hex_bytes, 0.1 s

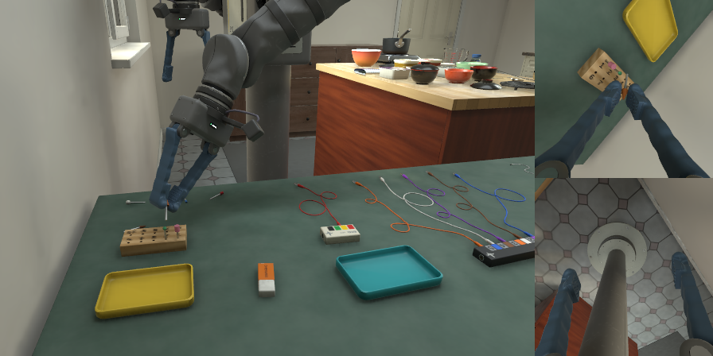R -194 125 960, 0 100 0, -96 0 27, 124. L -161 258 519, -42 81 -41, -50 -58 -65, 8. Camera 336, 0 39 92, 100 -1 0

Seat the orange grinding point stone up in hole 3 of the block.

8008008008008008000007EF83682287180C5BBEE3
